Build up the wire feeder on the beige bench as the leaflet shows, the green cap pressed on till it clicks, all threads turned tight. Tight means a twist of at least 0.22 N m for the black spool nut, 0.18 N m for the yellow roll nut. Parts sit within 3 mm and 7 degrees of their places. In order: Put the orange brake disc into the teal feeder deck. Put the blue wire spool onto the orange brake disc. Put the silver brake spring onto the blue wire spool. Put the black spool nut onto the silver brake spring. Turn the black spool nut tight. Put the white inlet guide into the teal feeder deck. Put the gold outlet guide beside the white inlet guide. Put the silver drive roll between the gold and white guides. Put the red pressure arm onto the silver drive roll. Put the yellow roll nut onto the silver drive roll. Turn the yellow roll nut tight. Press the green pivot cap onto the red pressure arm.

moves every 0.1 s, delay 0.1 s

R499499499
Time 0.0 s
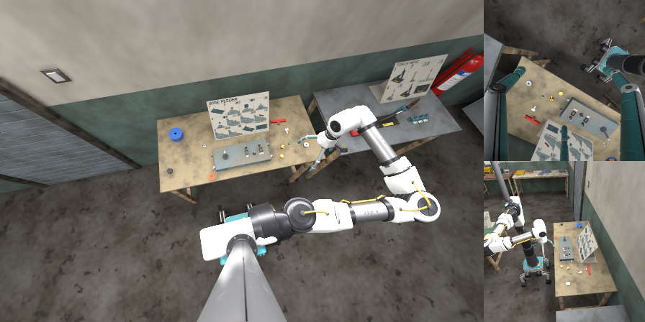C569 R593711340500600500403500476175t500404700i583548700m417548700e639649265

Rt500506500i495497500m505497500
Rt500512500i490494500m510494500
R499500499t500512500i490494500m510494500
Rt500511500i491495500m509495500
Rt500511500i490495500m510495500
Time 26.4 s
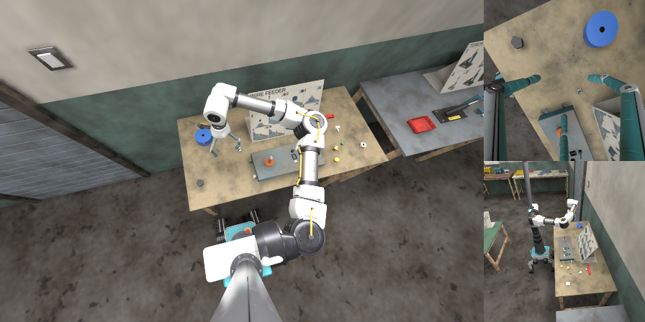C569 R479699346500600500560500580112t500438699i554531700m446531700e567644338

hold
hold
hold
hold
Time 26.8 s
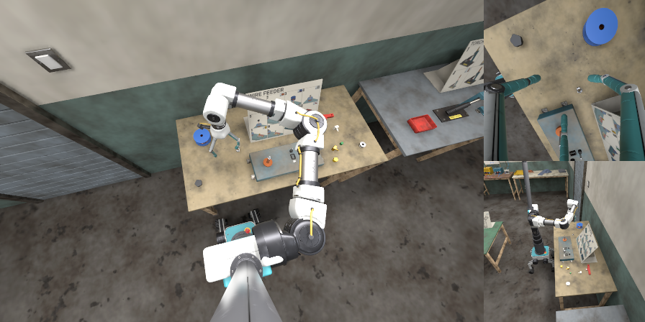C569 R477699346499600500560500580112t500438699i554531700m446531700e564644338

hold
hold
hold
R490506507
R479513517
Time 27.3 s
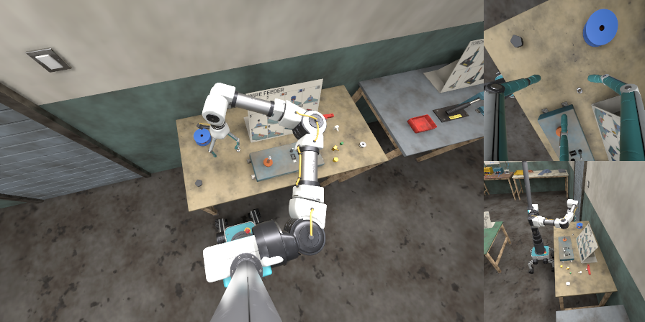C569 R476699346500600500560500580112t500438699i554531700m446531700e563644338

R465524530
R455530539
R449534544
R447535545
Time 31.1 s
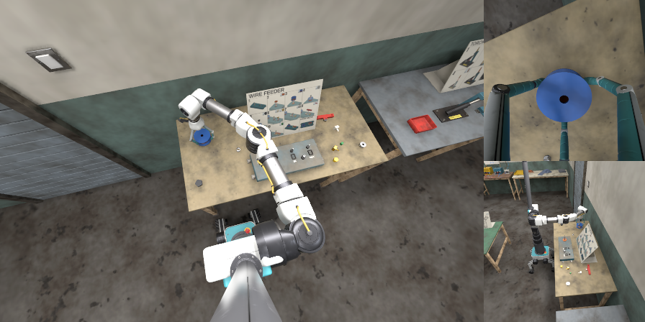C569 R440739380500600500560500580084t500454699i543525700m457525700e517661333

Rt500505500i496497500m504497500
Rt500505500i496497500m504497500
Rt500499500i495498500m504498500
Ri495498500m505498500
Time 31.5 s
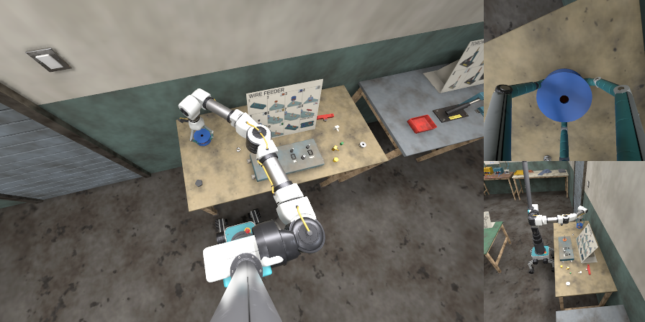C569 R440739379500600500560500580074t500458699i538521700m461522700e517661333

Ri495498500m505498500
Ri496497500m505497500
Ri496497500m504497500
Ri495497500m500499500
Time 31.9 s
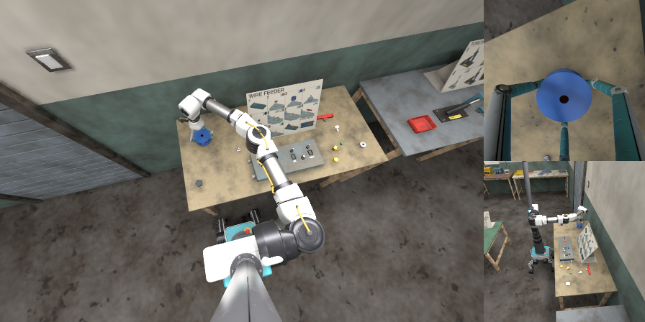C569 R441739380500600500560500580068t500456699i533519700m466520700e517661333

Rt500501500i498499499m502499499
R499499498t500515498i483490496m518490496
Rt500528494i467481489m535480489
Rt500536490i456475482m545474482
Rt500531492i456474482m544473482
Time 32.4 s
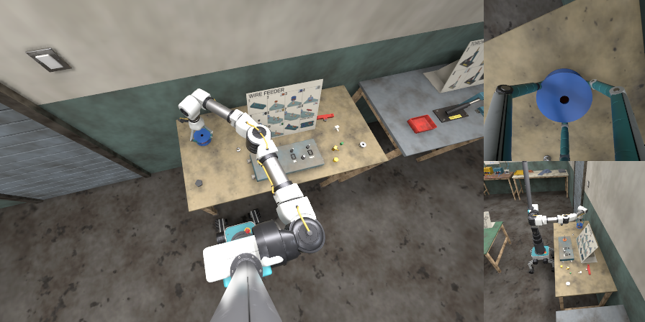C569 R440739380501600501560499580058t500464697i530518699m470519699e517661333

Rt500527493i456473481
R499497498i456473481
R499494498m544473482
R500488498
R503481497
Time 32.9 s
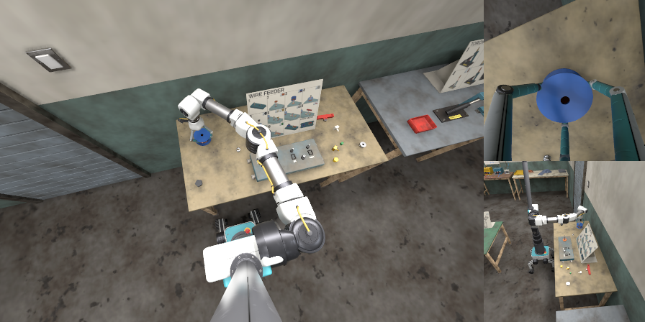C569 R440738379501600501560499580057t500464697i529518699m470519699e517660333

R518474491i455475481m544475482
R534471483
R548470477
R555471474
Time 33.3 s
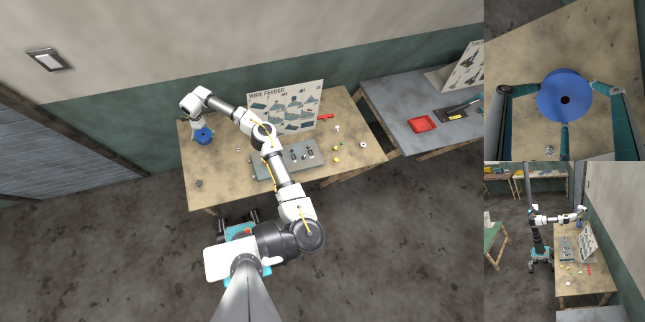C569 R446732377500600501560499580057t500464697i529518699m470519699e526658336

R557473473
R557475472
R557476472
R556476472499499500500t500527494i455476481m545476482
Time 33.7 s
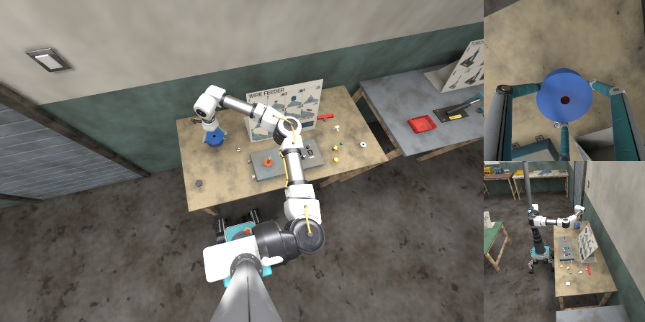C569 R466723367500600501560499580057t500464697i529518699m470519699e554654339

R556476472
R556476472
R556476472
R556476473
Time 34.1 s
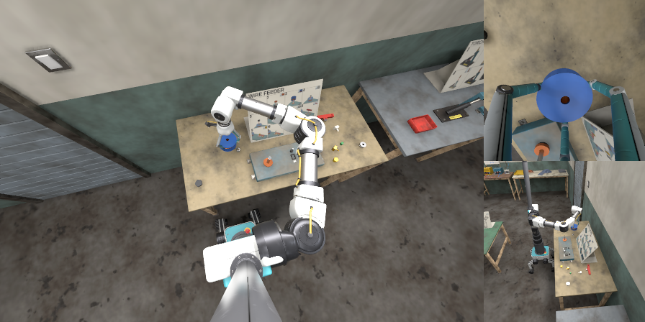C569 R485717358499600501559500581057t500464697i529518699m470519699e574652335

R556476473i454477481m545476482
R556476473499499499500
R556476473
R556476473
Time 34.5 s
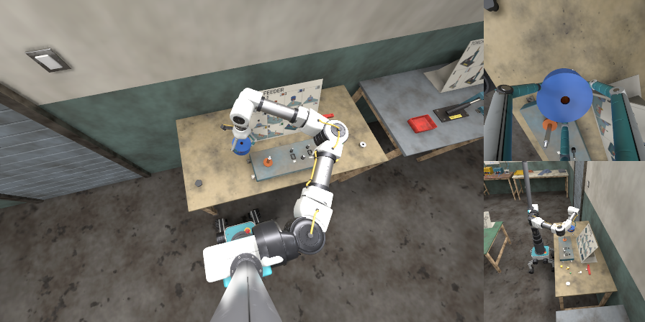C569 R504710350499600501559500581057t500464697i529518699m470519699e593649328

R556476473t500526494m546477482
R556476472e551492464
R556477472
R553480473
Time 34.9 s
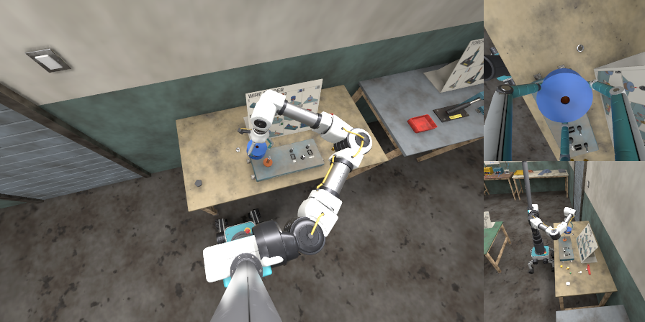C569 R523702341499600501559500581057t500465697i529518699m470519699e610647316

R538493480
R521505489i453478480m546478481
R507509495
hold
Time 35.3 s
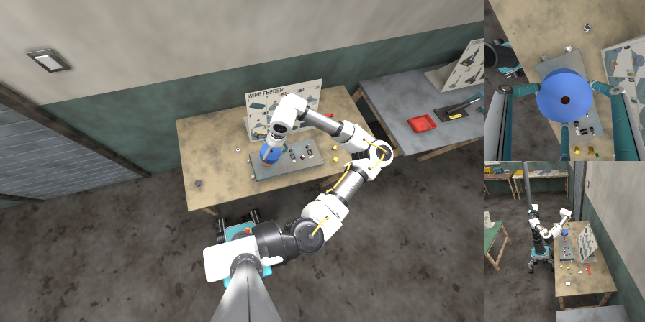C569 R535702335499600500559500581057t500465697i529519699m470520699e618648309

hold
hold
R499497499
hold
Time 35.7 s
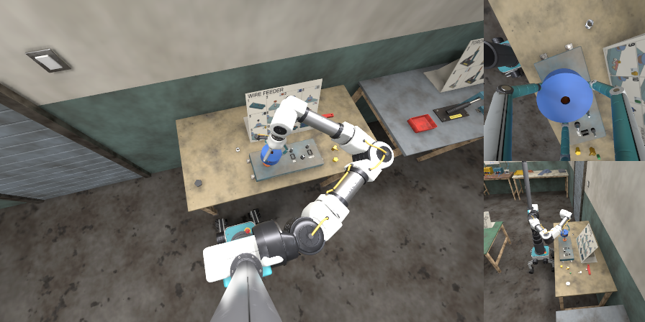C569 R536703335500600500559500581057t500465697i529519699m470520699e618648308

hold
hold
R499499499
R499501500499500501500
R500503500
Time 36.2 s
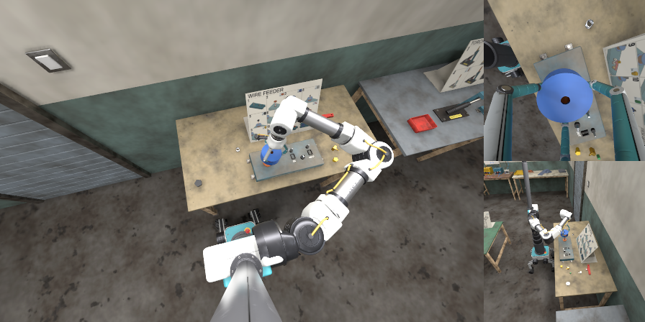C569 R536704335500600500559500581057t500465697i529519699m470520699e618649308

R500504500498500501500
R500504499
R499504499t500525495i453478480m547478481
R499504499499500500500
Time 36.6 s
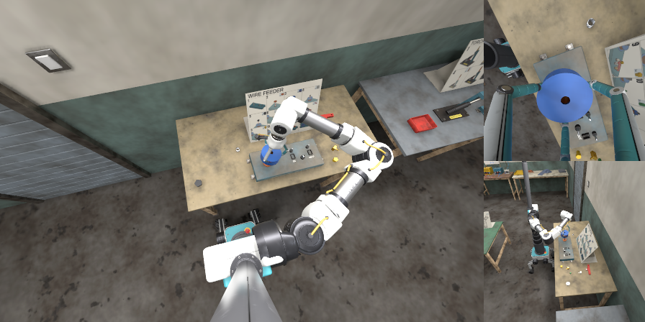C569 R536706335499600498559503581057t500465697i529519699m471520699e619650308

R499504499
R500504499t500524495i454479481
R500503499
R500503499
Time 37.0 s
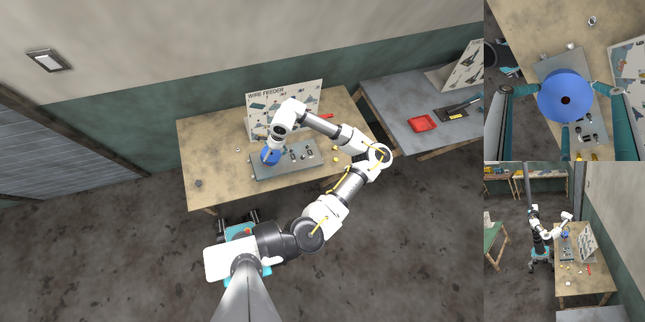C569 R536709335499600497559503581057t500465697i529519699m471521699e619651308

R499503499i452479480
R499503499
R499501498
R498499497
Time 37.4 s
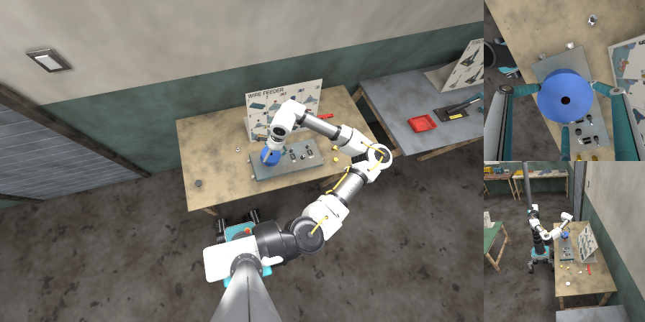C569 R536711336499600497559503581057t500465697i529519699m471521699e619652307

R498498496
R498498496t500523495i454480481
R498498495501500499500
R497498495503500498500
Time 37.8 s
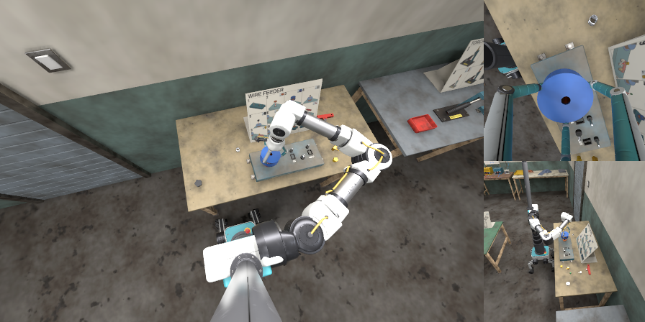C569 R536711335499600498559503581057t500466697i529520699m471522699e619652307

R497499495506500496500
R497500495508500494500i453479481m544476482
R498499495507500494500
R498498496505500496500
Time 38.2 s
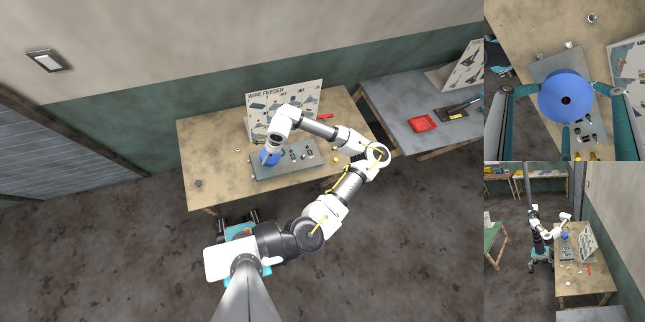C569 R536712335504600505559493581057t500466697i529520699m471521699e617651309

Ri452479480m546476481
hold
hold
R499502498m545477482
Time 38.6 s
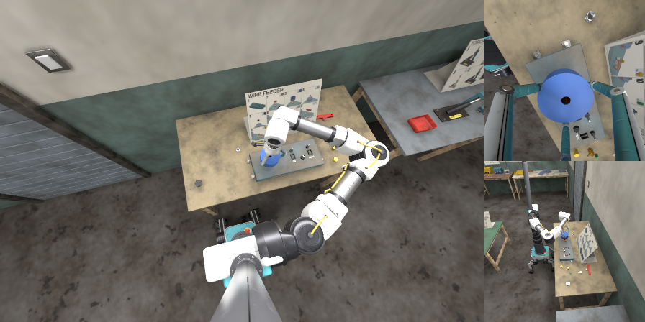C569 R536712335506600507558491581057t500466698i529520699m471521699e617651310

R499508498
R500517498
R500522498
R500524498e505507495
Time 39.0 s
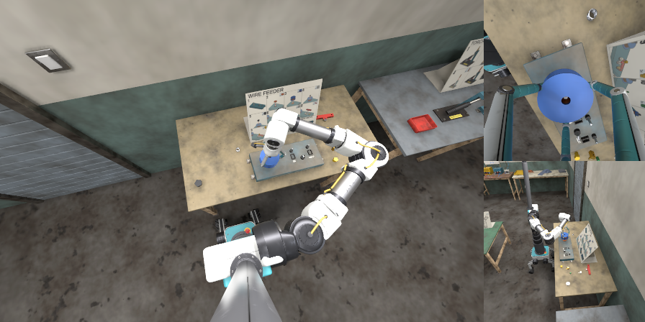C569 R536717335506600507558491581057t500466698i529520699m471521699e617653310

R499522498t500522496i452480480m546476481e504506496
R499517498e505504496
R499510498i451479479
R499505498i452479480m544478482
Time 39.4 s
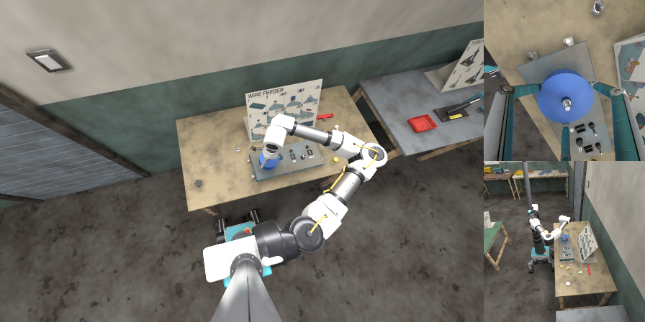C569 R536725335505600507558491581057t500466698i529520699m471521699e617654309

R499502498m545477482
Rt500522495i451479479m546477481
R499499498
hold
hold
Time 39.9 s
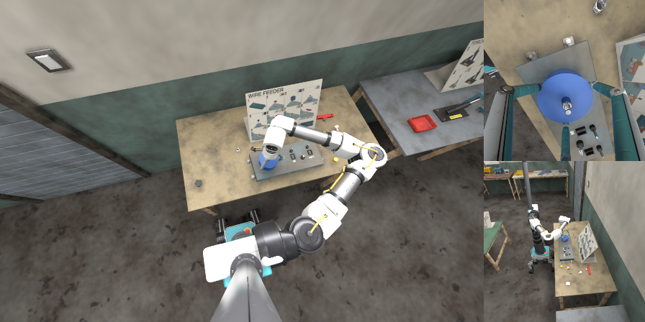C569 R536726335505600507558491581057t500466698i528521699m471521699e617655309

R499497499
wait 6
Rt500521496m546478482
R499499498500500500500t500515497i464484487m533484489
Rt500504499i489495498m510495498
Rt500499500i501500500m499500500
Rt500499500i501501500m499500500
Rt500498500i501501500m499501500
Rt500498500i501501500m499501500
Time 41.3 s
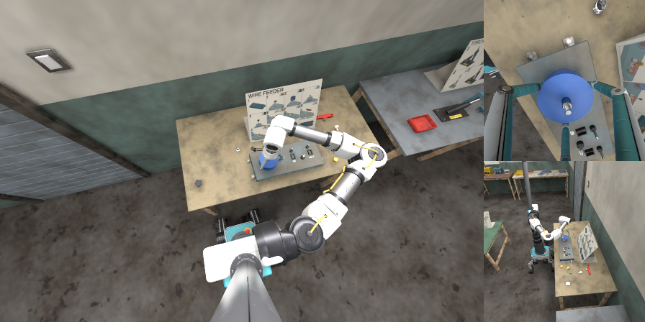C569 R535726335505600507558491581064t500463698i531522699m468523699e618655309

Rt500494500i506503500m495502500
Rt500488501i512504500m488504500
Rt500483501i515506500m485505500
Rt500480501i516506500m485506500
Ri511505500m489505500
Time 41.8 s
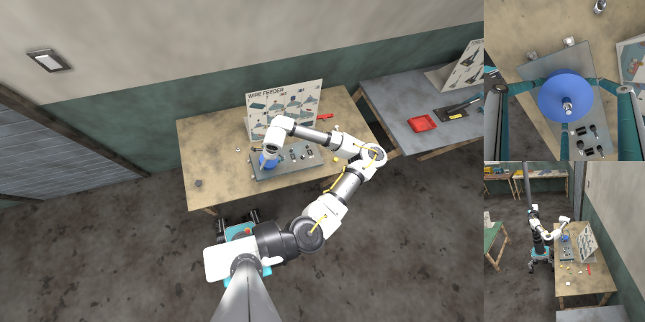C569 R536726335505600507558491581099t500444699i548529699m452528699e617655309

Rm494503500
hold
Ri501500500
R499496499
R499486499
R499475498
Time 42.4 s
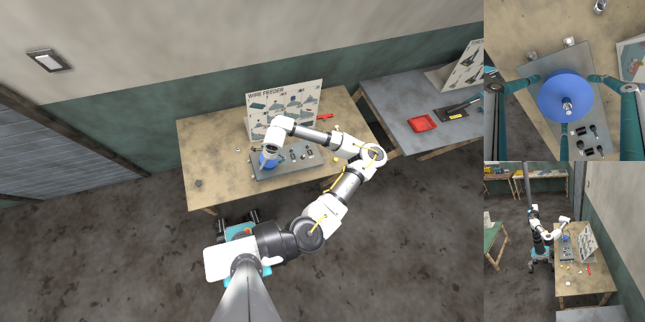C569 R536725335505600507558491581111t500438699i554531699m446531699e617655310

R499467498
R499466498
R499476499
R499487499
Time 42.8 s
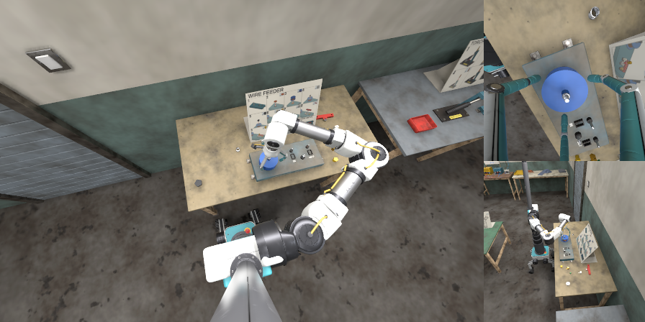C569 R536717335505600507558491581111t500438699i554531699m446531699e617652310

hold
hold
R499497499t500502500i499500500m501499500
R497489500500499500500t500507500i495497500m506496500
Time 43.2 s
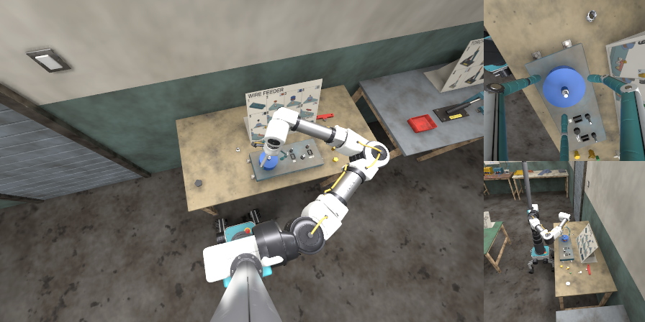C569 R536714335505600507558491581111t500438699i553531699m446531699e617651310

R492481504499498500500t500512500i490494500m510494500
R475482515499496501500t500513500i490494500m511494500
R457489527498495501500t500513500i490494500m511494500
R443496535498494502500t500512500i490494500m510494500e453497538
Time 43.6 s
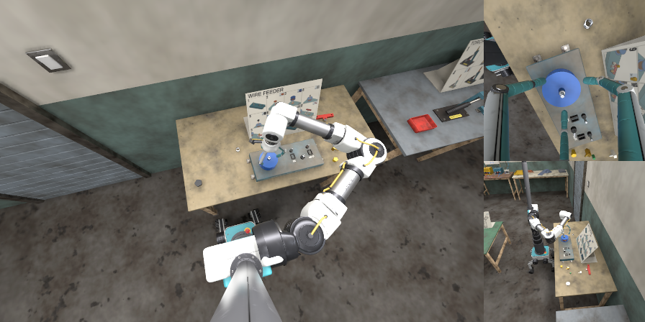C569 R529709340504600506555493583082t500454699i542524699m459524699e610650316

R437500538498494502500t500512500i490494500m510494500
R438508536498494502500t500512500i490494500m510494500
R441519532498494502500t500511500i490494500m510494500
R448536526498494502500t500504500i491495500m509495500
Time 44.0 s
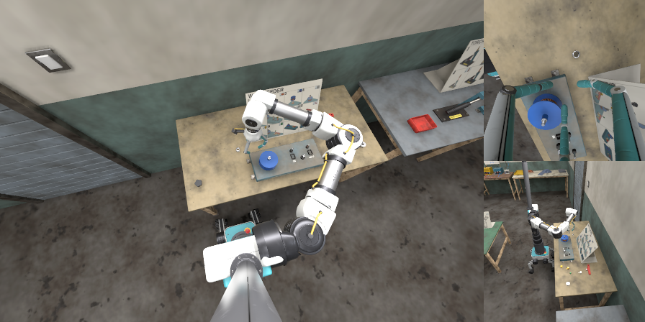C569 R508711352502600502550497587051t500470699i529517700m472516699e592650329

R456547519499494502500t500504500i496498500m504498500
R467549512499495502500i497498499m503498499
R476542508500496502500t500513497i485492496m514492496
R486526504t500502500i496498500m503498500
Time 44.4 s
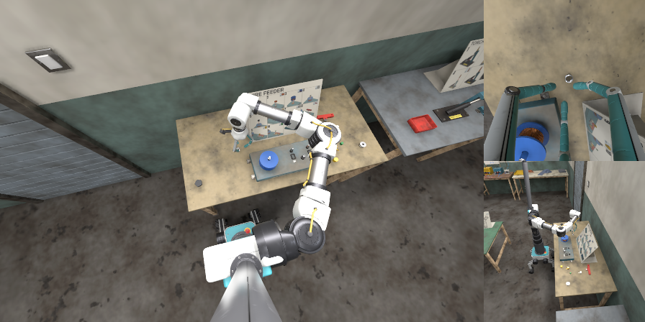C569 R496727357501600500544500590033t500477698i520512698m480511698e581658333

Rt500497501i503502501m497502501
Rm492504502
Rm496502501
hold
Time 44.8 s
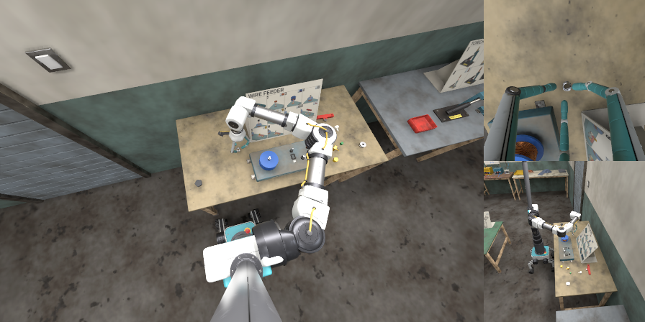C569 R494730358500600500543500590039t500474699i523513699m477513699e580659334

hold
R499508502
R499516505
R499517505
R499511503
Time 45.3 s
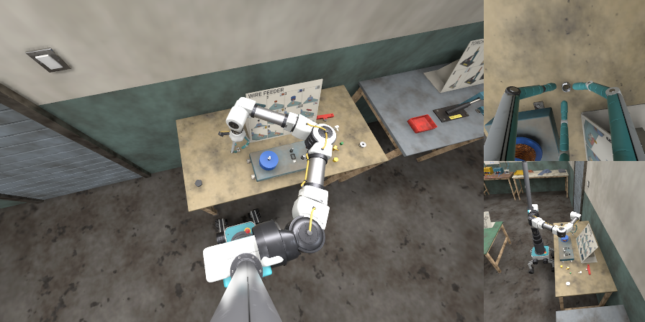C569 R494734359500600500543500590040t500474699i523513699m477513699e579661334

R499507500
R499507499
R499509499
R499508499
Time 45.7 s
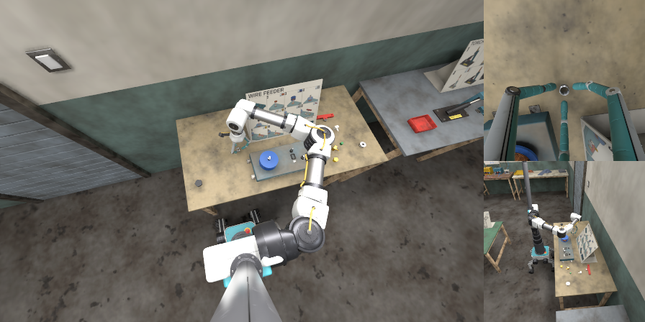C569 R494737360500600500543500590040t500474699i523513699m477513699e579662334

R499506499
R500504499
hold
hold
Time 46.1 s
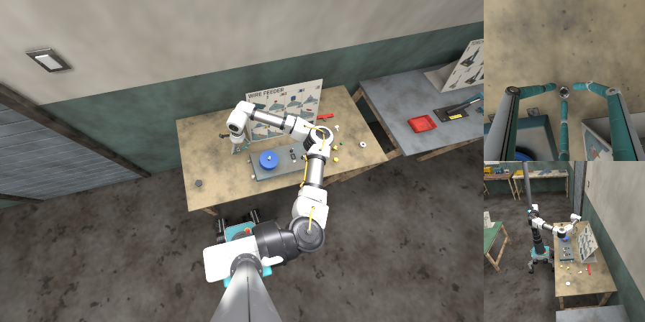C569 R494739360500600500543500590040t500474699i523513699m477513699e579664333

R499499499
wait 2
Rt500505500i497498500m504498500
hold
Rt500505500i497498500m504498500
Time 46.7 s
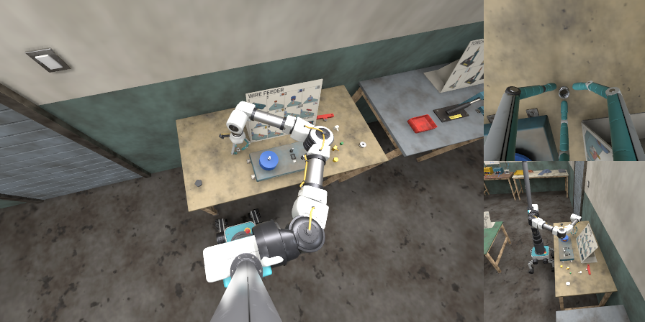C569 R494740360500600500543500590035t500477699i521512699m479512699e579664333

Rt500505500i497498500m504498500
Rt500505500i497498500m504498500
Rt500505500i497498500m504498500
Rt500505500i497498500m504497500
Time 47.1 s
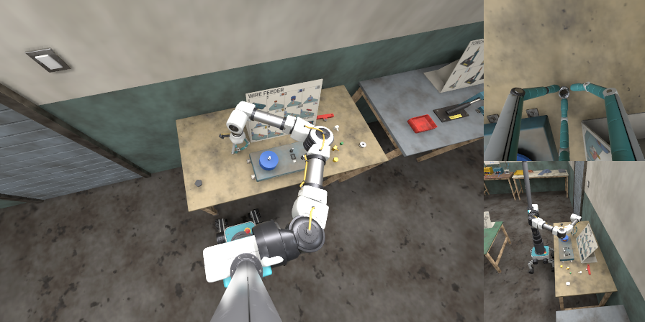C569 R494740360500600500543500590024t500483699i517510699m484509699e579664333

Rt500505500i497498500m504497500
Rt500499500i497498500m500499500
Rt500504498i495497498m506496497
Rt500510496i489494496m513493495
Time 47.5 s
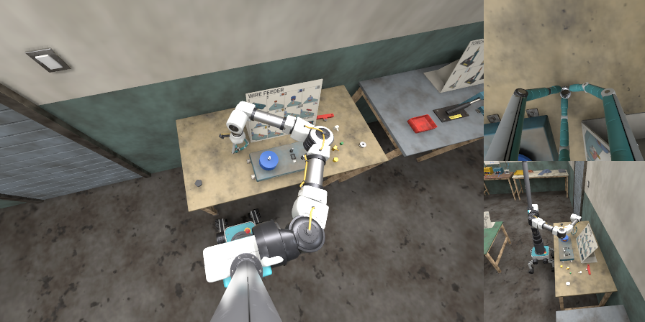C569 R494740360500600500543500590020t500485700i516509699m485508700e579664333

Rt500515495i484491494m518491493
R499498499i484491494
R499495499m517490494
R500490498t500512496m516489493
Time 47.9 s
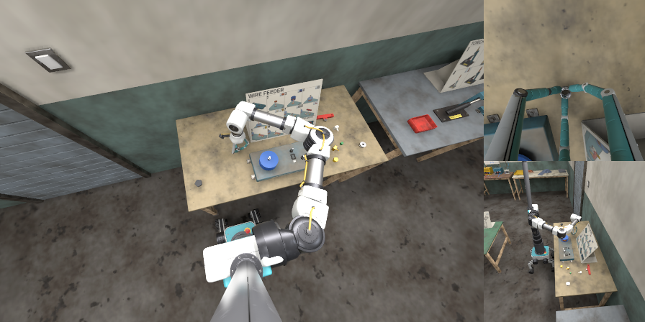C569 R494740360500600500543500590017t500488699i515509699m487508699e579664333

R500484498
R508476494
R522467486
R536461478
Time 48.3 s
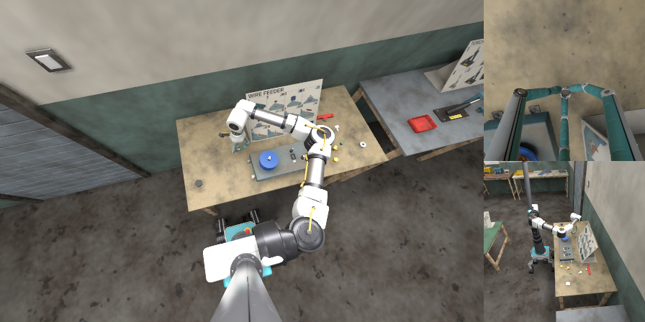C569 R495735359499600500543500590017t500488699i515509699m487508699e580662333

R544458472500499499500e546479481
R547458470499498499500
R547458470499497499500
R548459470499497499500
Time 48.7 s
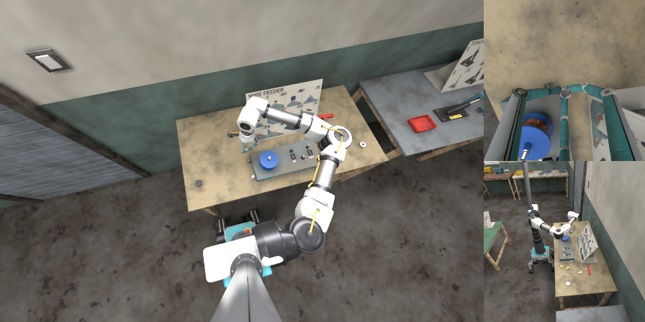C569 R510720350500600501542500591017t500488699i515509699m487508699e598654326

R548459470499496499500
R548458470499496499500
R548458469499496499500
R540470474499496499500
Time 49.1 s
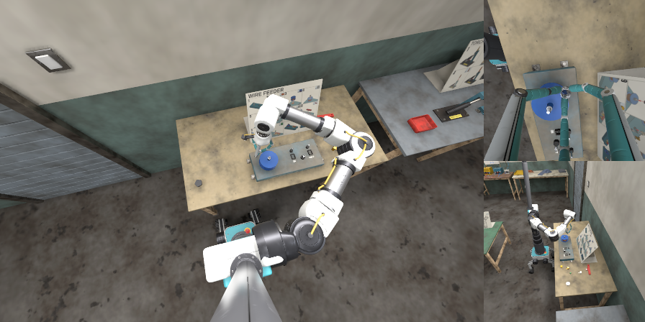C569 R527707341500600500538500592017t500488699i515509699m487508699e612649315

R527491482
R513505491
R504508496i483490493
hold
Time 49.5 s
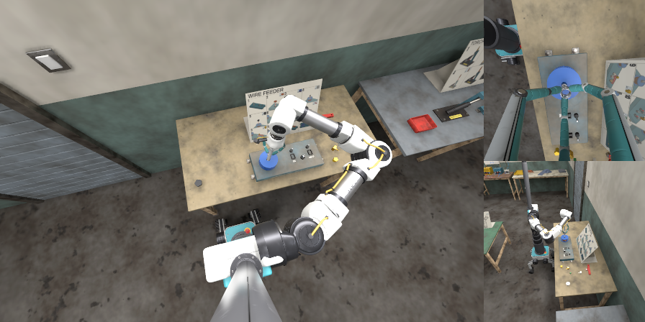C569 R535703335500600500535500594017t500488699i515509699m487508699e618649309

hold
hold
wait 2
R499501498501500500500
R499502498
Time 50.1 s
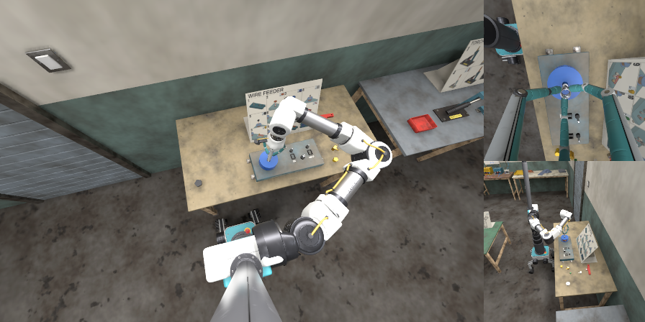C569 R536704335501600500535500594017t500488699i515509699m487508699e618649309

R499504497502500500500
R499505498
R499506498
R499506498501500500500
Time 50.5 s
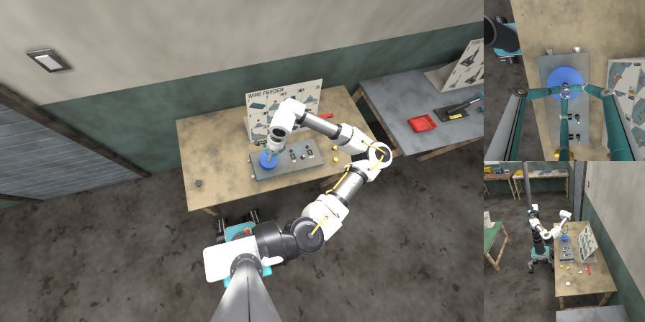C569 R536706335500600501535499594017t500488699i515509699m487508699e618650309

R499506498
R499506498
R499506499
R499506499
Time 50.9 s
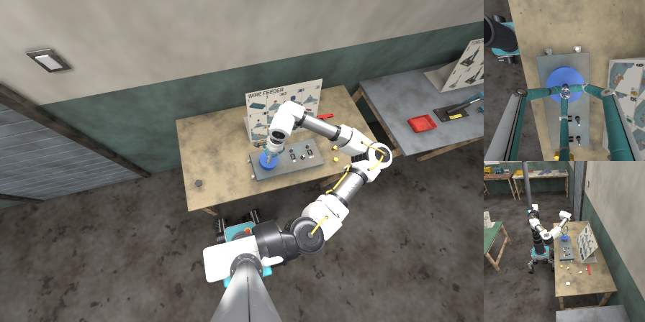C569 R536708335500600502535498594017t500488699i515509699m487508699e619651308

R499506499
R499506499
R500506499
R500506499
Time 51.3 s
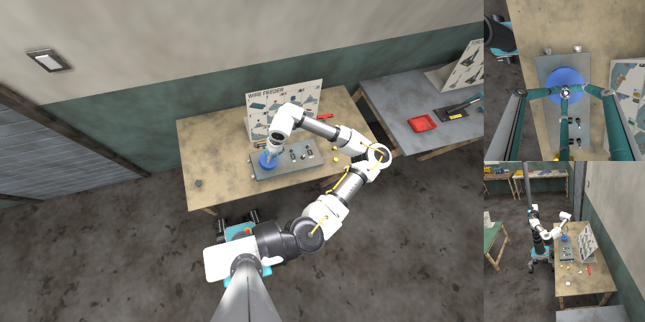C569 R535711335500600502535498594017t500488699i515509699m487508699e619652308

R500506498
R499506498
R499506499
R499506499
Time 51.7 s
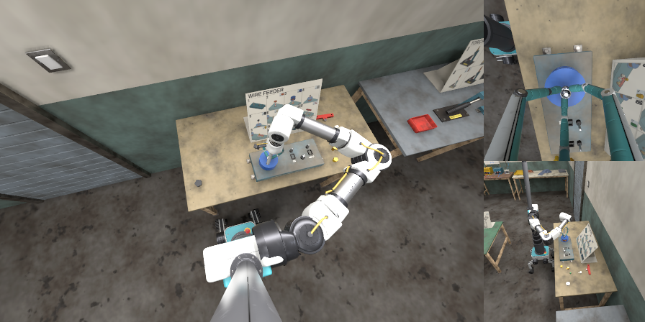C569 R536713335500600502535498594017t500488699i515509699m487508699e619653308

R499505499
R499503498
hold
hold
